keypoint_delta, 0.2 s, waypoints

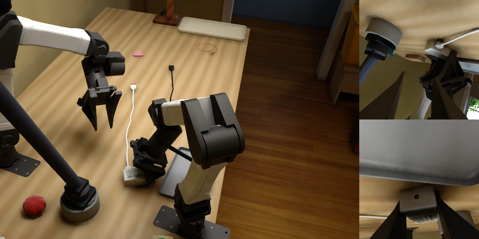R -49 818 702, -53 84 -11, 20 0 -98, 45. L -190 713 795, 32 54 -78, 86 17 48, 44. Camera 833, 3 65 76, 100 -5 0

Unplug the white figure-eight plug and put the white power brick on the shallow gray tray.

R501496498504503487500501507 L505501496502498497493497495
